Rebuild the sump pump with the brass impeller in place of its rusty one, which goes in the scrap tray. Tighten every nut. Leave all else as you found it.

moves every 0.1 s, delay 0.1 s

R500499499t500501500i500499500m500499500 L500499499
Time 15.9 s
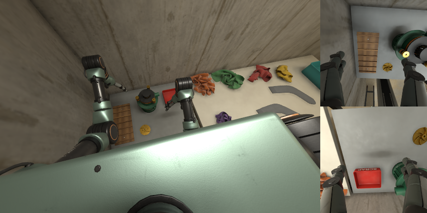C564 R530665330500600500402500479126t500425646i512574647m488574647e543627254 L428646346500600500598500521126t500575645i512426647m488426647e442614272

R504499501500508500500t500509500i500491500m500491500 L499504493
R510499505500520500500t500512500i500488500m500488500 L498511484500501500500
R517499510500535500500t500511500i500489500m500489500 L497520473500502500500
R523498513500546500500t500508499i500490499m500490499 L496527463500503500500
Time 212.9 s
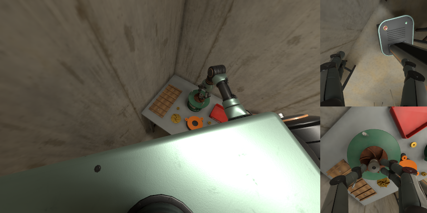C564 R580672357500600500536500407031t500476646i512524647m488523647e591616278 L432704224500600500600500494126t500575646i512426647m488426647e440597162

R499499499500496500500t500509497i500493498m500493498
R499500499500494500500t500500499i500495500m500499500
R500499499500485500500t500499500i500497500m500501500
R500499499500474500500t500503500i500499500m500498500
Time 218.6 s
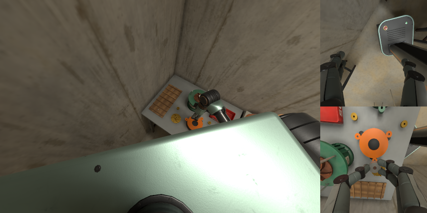C564 R562676314500600500449500414015t500484644i512516646m488517646e592620243 L432704224500600500600500494126t500575646i512426647m488426647e440597162

R479546458500519500500
R480545460500519500500
R480544462500518500500
R482542465500517500500
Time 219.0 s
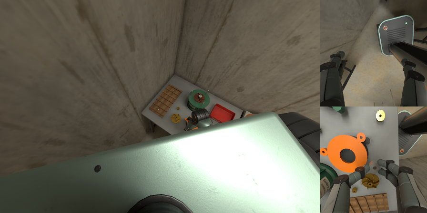C564 R552697295500600500425500434015t500484644i512516646m488517646e570621220 L432704224500600500600500494126t500575646i512426647m488426647e440597162

R485535471500514500500
R490527481500510500500
R494521488500506500500
R498515496
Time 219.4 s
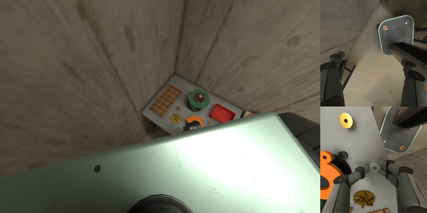C564 R547708287500600500416500446015t500484644i512516646m488517646e563620215 L432704224500600500600500494126t500575646i512426647m488426647e441597162

R499511499
R500506501
hold
hold
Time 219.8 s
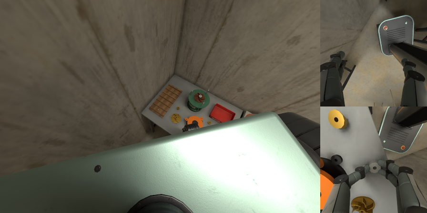C564 R547713286500600500416500446015t500484644i512516646m488517646e562620216 L432704224500600500600500494126t500575646i512426647m488426647e441597162

hold
hold
hold
R500500501
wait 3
Rt500512495i500489496m500489496
Rt500499500i500499500m500499500
Rt500499500i500501500m500501500
Rt500498500i500503500m500503500
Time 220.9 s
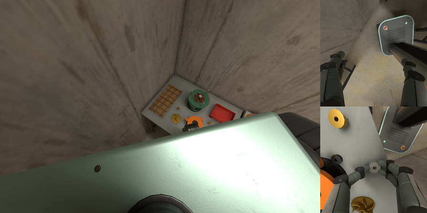C564 R547713286500600500416500446017t500482645i512517646m488517646e562620216 L432704224500600500600500494126t500575646i512426647m488426647e440597162

Rt500498500i500504500m500504500
Rt500494500i500507500m500508500
Rt500493500i500508500
Ri500505500
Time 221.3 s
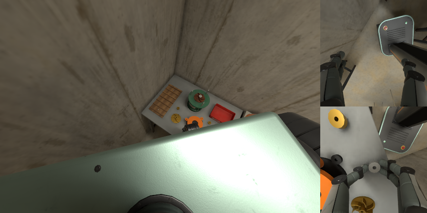C564 R547713286500600500416500446028t500478645i512522646m488523647e562620216 L432704224500600500600500494126t500575646i512426647m488426647e441597162

Rm500502500
hold
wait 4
R501499501
R501497501
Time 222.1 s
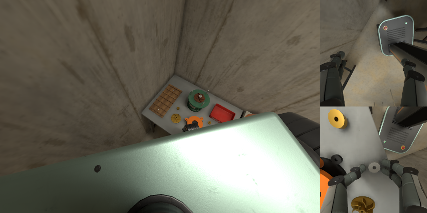C564 R547713286500600500416500446035t500473645i512526646m488526647e562620216 L432704224500600500600500494126t500575646i512426647m488426647e441597162

R501490501
R500481501
R504471508
R510465520
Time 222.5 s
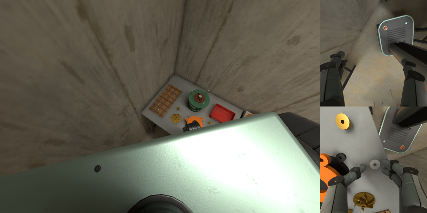C564 R547707286500600500416500446035t500473645i512526646m488526647e562619215 L432704224500600500600500494126t500575646i512426647m488426647e440597162

R516461531
R520456540
R521453544
R521453545
